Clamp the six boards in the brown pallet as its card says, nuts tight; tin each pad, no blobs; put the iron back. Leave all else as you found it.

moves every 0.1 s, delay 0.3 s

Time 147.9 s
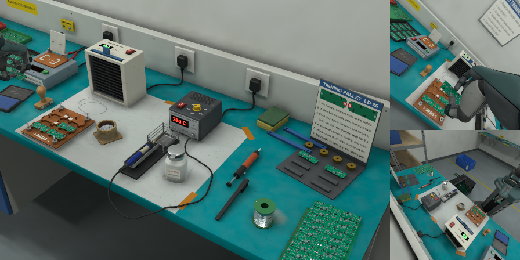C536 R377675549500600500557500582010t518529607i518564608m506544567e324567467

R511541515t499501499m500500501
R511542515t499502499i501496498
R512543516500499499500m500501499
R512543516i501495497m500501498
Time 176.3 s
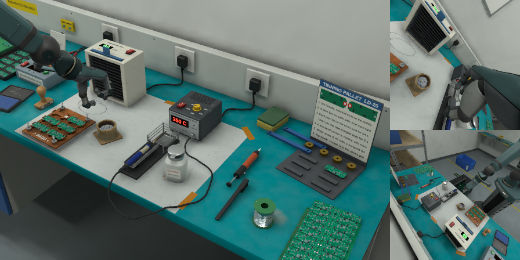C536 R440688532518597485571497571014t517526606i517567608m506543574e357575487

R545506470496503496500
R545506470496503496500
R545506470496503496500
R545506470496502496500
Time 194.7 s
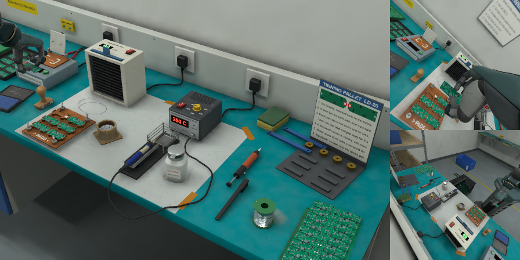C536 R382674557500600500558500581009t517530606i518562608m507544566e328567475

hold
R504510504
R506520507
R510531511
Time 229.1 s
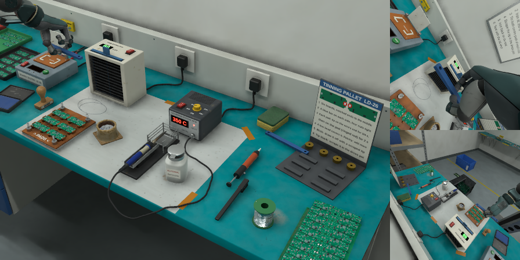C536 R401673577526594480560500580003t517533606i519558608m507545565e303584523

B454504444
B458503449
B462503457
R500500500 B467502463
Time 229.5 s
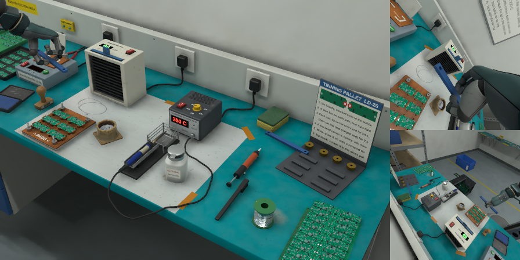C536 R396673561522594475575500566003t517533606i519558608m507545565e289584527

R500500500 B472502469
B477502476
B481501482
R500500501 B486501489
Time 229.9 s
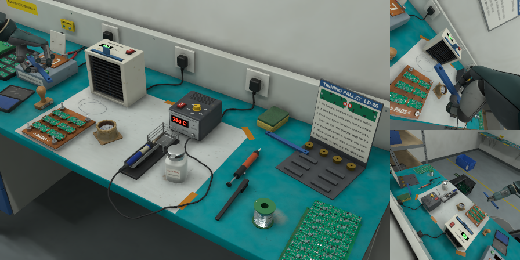C536 R390673551518594473583500556003t517533606i519558608m507545565e281584532

B492501494
B497501498
hold
hold
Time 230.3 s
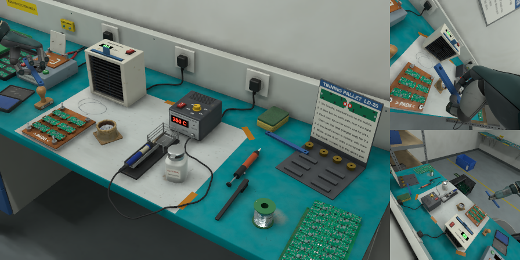C536 R388673550517594472585500552003t517533606i519558608m507545565e277584535

hold
B500500500
R500502500
R500512501
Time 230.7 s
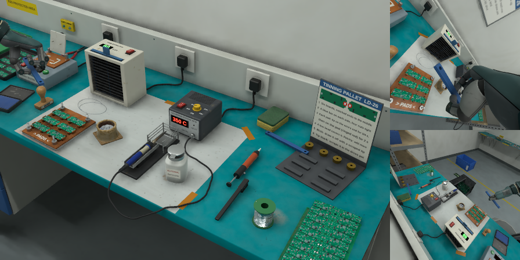C536 R388673550517595472585500552003t517533606i519558608m507545565e277584535

R500524501
R501537502501501500500
R502545503
R501549503501501501500
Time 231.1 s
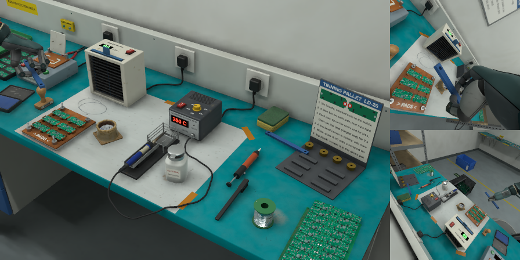C536 R388678550517595472585500552003t517533606i519558608m507545565e279585536

R501550503
R501549503
R500545503501500500500
R500535502t499501499i500496498
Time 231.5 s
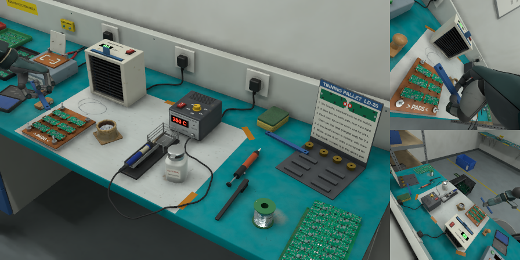C536 R388699552515595473586500551003t517533606i519558608m507545565e288594537

R500524500
R499512500
Ri501496498
hold
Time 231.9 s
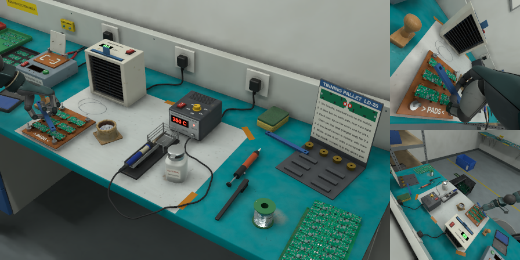C536 R389715552515595474586500551004t517533606i518558608m507545565e295602539

R500499500
hold
R500502500501501500500
R500507500501502501500
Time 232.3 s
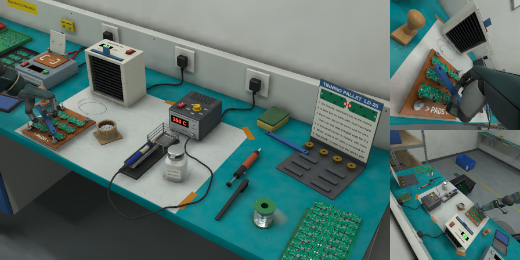C536 R388716552515595474586500551004t517533606i519558608m507545565e296602539

R501509500502503501500
R502505501503504501500
R503500501505506502500
R504499501506508503500
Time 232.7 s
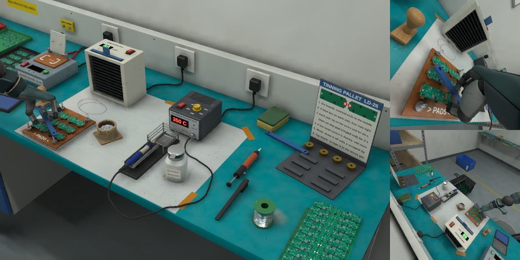C536 R389719553514596475587500549004t517533606i519558608m507545565e297604539

R505499502507510503500
R506499502508510503500
R506499501507510503500
R506499501507510502500
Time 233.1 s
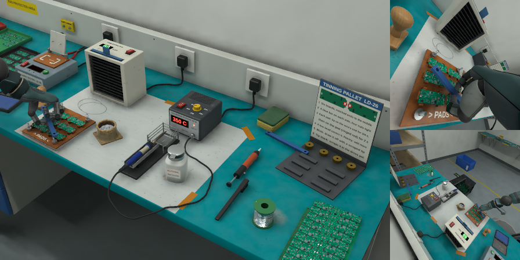C536 R390719554508598483592500538003t517533606i519558608m507545565e298605539

R506500501507510502500
R506500501508510502500
R506500500508511501500
R505499500507510500500
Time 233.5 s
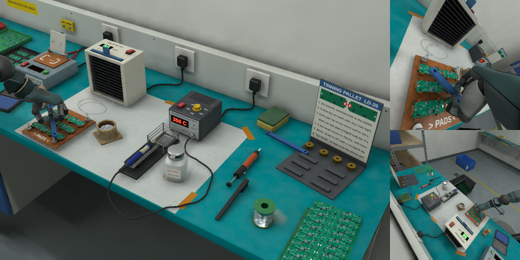C536 R393719554502600493597500523003t517533606i519558608m507545565e299607538

R505500500507510500500
R506500500508510501500
R506500500507510500500
R506500499507510500500
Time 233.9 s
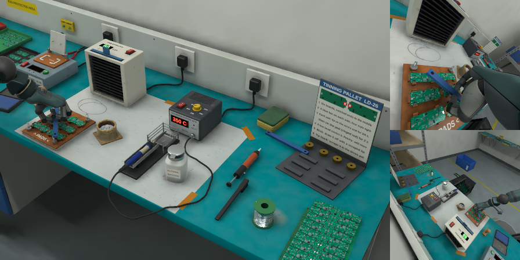C536 R395719555500600504600500508003t517533606i519558608m507545565e300609538

R506500499508510499500
R506500499508510499500
R505500498508510499500
R505500498508510499500
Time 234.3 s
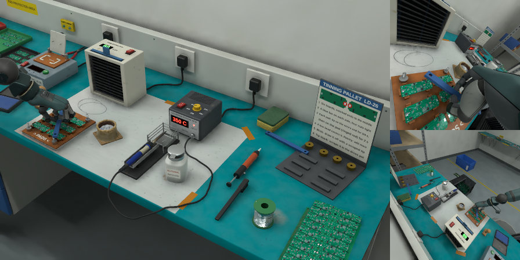C536 R398719555502599516600500492003t517533606i519558608m507545565e301611537

R505500498508510498500
R505500498508510498500
R504500497508509498500
R505500497508509497500
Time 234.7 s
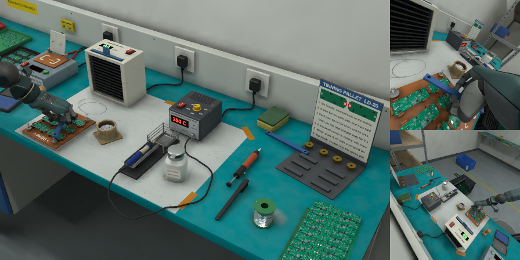C536 R401719555507596527597500477003t517533606i519558608m507545565e302612537

R504500498508509497500
R504500498508509496500
R504500497508509496500
R504500497508508496500
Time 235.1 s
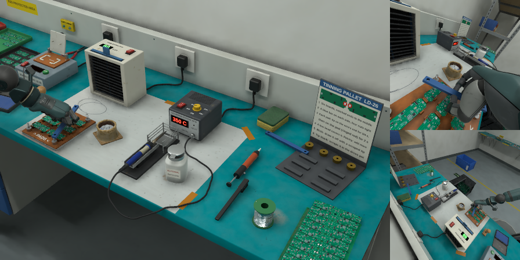C536 R403719555514592537593500463003t517533606i519558608m507545565e302612536

R504500497508508495500
R503500497509508495500
R503500497508508495500
R502500498507506496500
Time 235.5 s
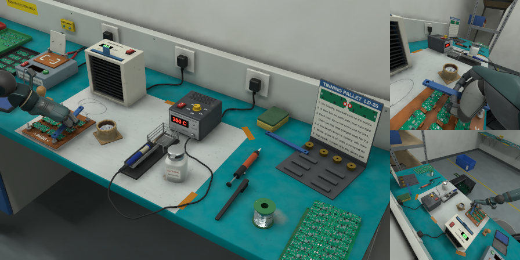C536 R405719554526585545587500451003t517533606i519558608m507545565e303613535

R502500498505504497500
R501500499503502498500
hold
R499500500500500500500
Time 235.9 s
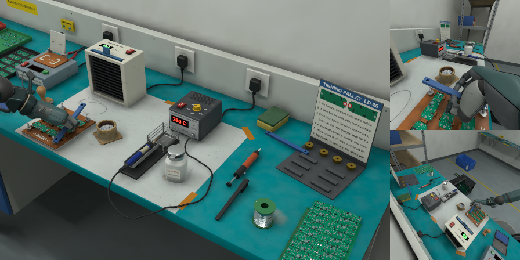C536 R407718553535579551582500443003t516533606i519558608m507545565e303614535

hold
hold
hold
hold
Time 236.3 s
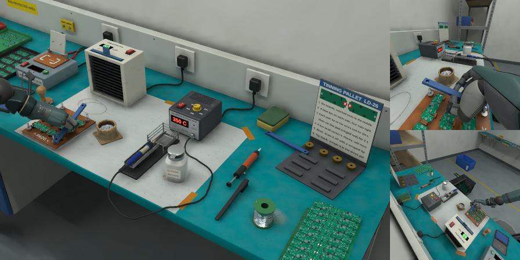C536 R407718553536578552582500443003t516533606i519558608m507545565e304615535

R500500500501501499500
R500501500502502498500
R500502500503502498500
R499501500503502498500
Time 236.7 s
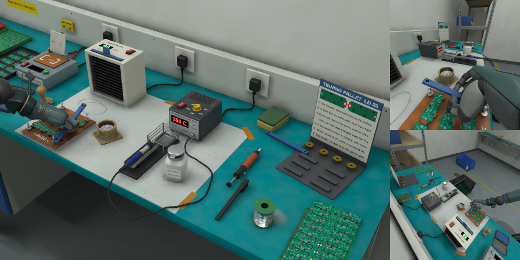C536 R407718553536577552582500443003t516533606i519558608m507545565e304615535

R499501500502502498500
R500501500502501498500
R500501500503502497500
R499501501503502497500
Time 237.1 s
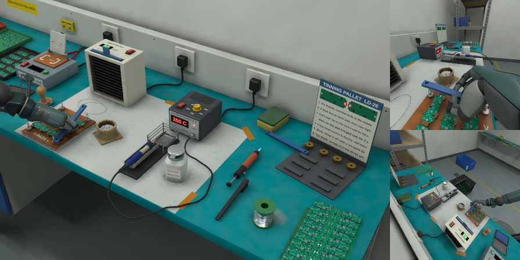C536 R407719553540574554580500440003t516533606i519558608m507545565e304615535

R499502501503502498500
R500502500503502498500
R500502500503502498500
R499501500503502498500t501503498
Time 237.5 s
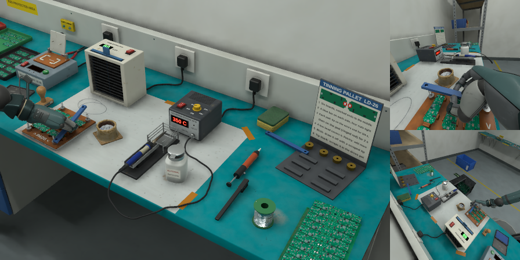C536 R407720554544570556579500438003t516533606i519558608m507545565e304617535

R499501500503501498500i501495498m500500499
R499502500503501498500t502504498m500500498
R499502500503502497500t502505497i501493496
R499502500503502497500
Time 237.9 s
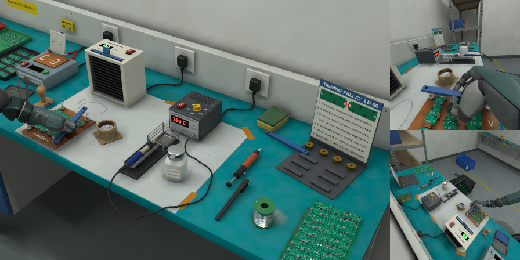C536 R407720554548567558577500436003t516533606i519558608m507545565e305618535

R500502500503502498500t501506497i501492495
R500503500503502498500
R500503500
R500505500
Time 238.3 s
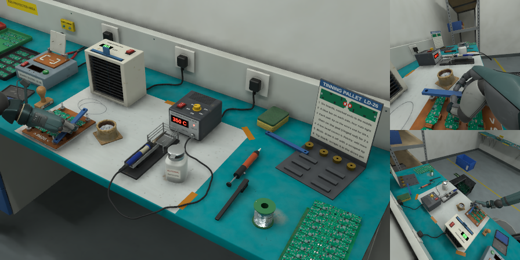C536 R407721554551563559576500435004t516533606i518558609m507545563e306619535

R501503499
R502500499
hold
R501500499t502503498i501494497m500500499
